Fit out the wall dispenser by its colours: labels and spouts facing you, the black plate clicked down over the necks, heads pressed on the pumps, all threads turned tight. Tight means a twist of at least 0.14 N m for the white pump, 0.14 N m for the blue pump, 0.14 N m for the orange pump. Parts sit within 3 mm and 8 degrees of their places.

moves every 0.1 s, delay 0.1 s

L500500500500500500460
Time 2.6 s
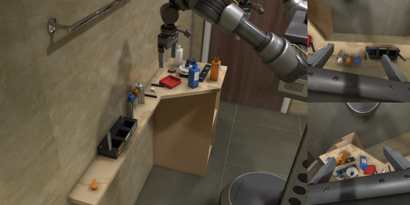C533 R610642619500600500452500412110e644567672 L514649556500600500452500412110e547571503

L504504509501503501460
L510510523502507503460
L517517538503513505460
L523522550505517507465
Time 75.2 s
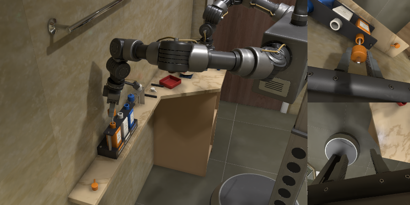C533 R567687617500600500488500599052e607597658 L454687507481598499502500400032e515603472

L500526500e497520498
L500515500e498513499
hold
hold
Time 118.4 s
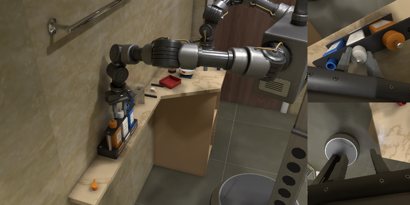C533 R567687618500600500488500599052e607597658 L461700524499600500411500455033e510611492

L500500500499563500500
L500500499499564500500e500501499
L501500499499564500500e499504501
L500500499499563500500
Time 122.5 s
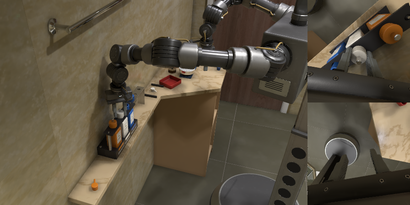C533 R567687618500600500488500599052e607597658 L461700524500600500403500476033e510610492

L501500500500563500500e500500499
L501500500500564500500e500501499
L500500500499559500500
L500500500499539500500
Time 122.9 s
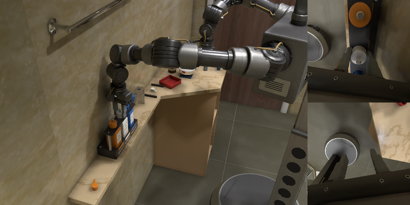C533 R567687617500600500488500599052e607597658 L461700524500600501420500560032e510610492

L501500500500517500500
hold
hold
L500500500500498500510
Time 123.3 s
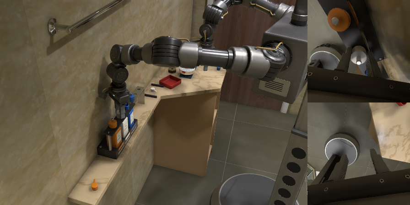C533 R567687618500600500488500599052e607597658 L461700524500600500446500584032e510609493

L500500500500492500508
L500500500500473500500
L500500500500452500500
L500500499500440500500
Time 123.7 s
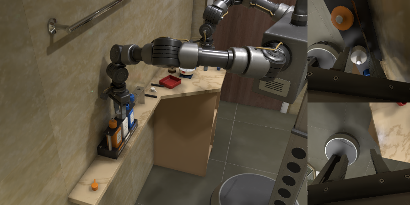C533 R567687618500600500488500599052e607597658 L461700524500600501433499574042e510610492

L500500499500437500500
L501500500500436499500e499508501
L501499501500436500500
L500499500500437500500e500500500
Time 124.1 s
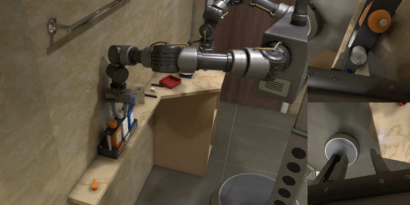C533 R567687617500600500488500599052e607597658 L461701524500600500400500497041e510615491

L500500500500437500500e500498501
L500500500500436500500e500499501
L501500501501436500500e500499501
L500500500501436500500
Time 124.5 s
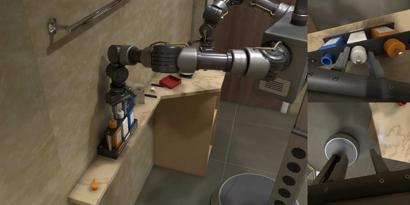C533 R567687617500600500488500599052e607597658 L461700524500600500439500421041e510615492

L500499500500441500500
L500500499500461500500
L500500500
hold
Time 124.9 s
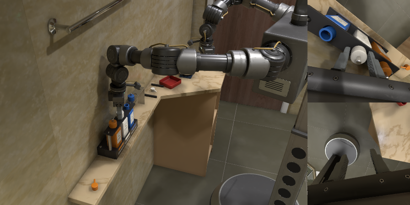C533 R567687617500600500488500599052e607597658 L461701524500600500511500401040e509617492

hold
hold
L501499500500502500487
L501500500500507500500
L500500500500527500500e501492500
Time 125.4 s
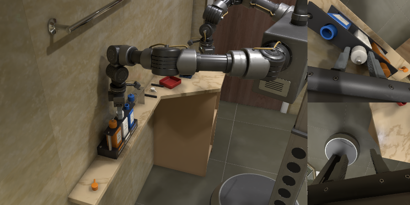C533 R567687618500600500488500599052e607597658 L461700524500600500512500401040e509617491

L500500500500548500500
L500500500500560500500
L500500500499563500500
L500500500499564500492
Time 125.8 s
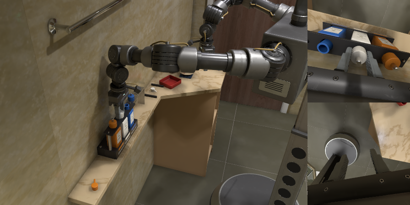C533 R567687618500600500488500599052e608597658 L461701524500600500458500409033e510614492

L500499500500564500500
L500499500500563500500
L500499500500564500500e500497501
L500500500499564501500e500500499
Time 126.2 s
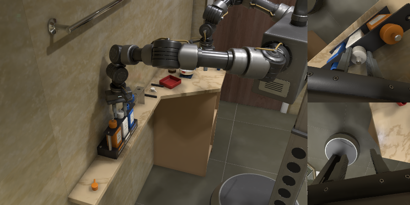C533 R567687618500600500488500599052e608597658 L461701524500600500403500476033e510611492

L501500500500564501500
L501500500500564500500e500499500
L501500500500561500490
L501500500500540500500e500501499
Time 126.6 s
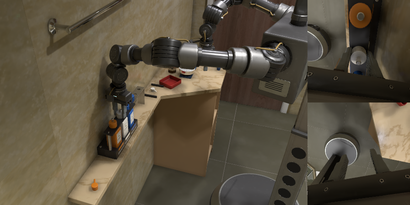C533 R567687617500600500488500599052e607597658 L461701524500600500419500559033e510610493

L501500500500518501490
hold
hold
hold
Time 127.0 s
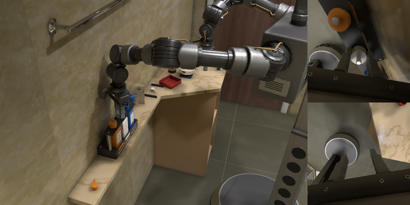C533 R567687618500600500488500599052e607597658 L461701524500600500445500583033e510611492

hold
hold
L501500500500501500515
hold
L500500500
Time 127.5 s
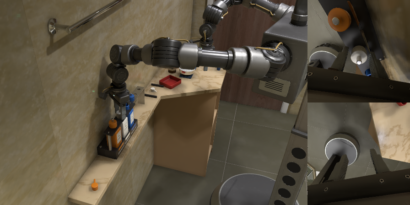C533 R567687618500600500488500599052e607597658 L461701524500600500445500584048e510611492

hold
L500492500
L500478500
L502462504498502502500
L507451510496505506500
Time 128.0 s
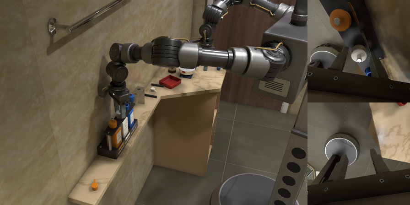C533 R567687618500600500488500599052e607597658 L461697524500600500446500584048e510609492

L515454522494508509500
L524469534494510511500
L527485547494510511500
L523495555495510511500
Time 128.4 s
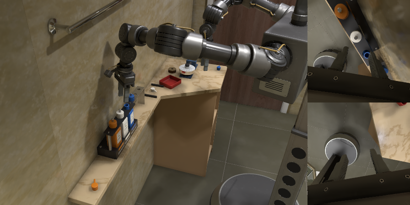C533 R567687617500600500488500599052e607597658 L466681532489599494454500589048e513597492

L513499559495510511500e503491548
L503501561496510511500
L496509558496509512500
L493524551497509512500
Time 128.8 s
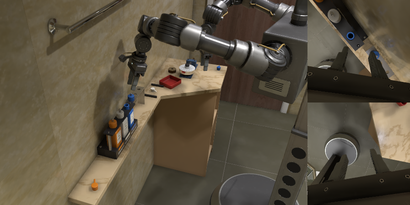C533 R567687618500600500488500599052e607597658 L472679555472595490467500594048e514594510

L493534537497509511500
L494537519498508509500
L497529506499505506500
L499515500
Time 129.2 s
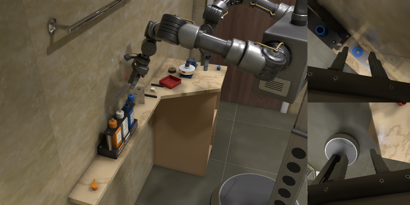C533 R567687618500600500488500599052e607597658 L469691571457590490478501598048e515602526

hold
L500499500
hold
L500502500
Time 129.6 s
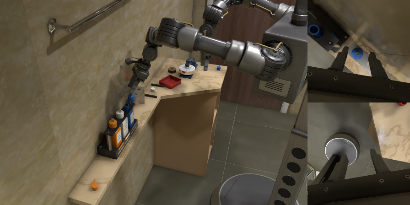C533 R567687617500600500488500599052e607597658 L469694571454588491480500598048e515604527

L501509500
L501517500e497516499
L501523500
L500525500
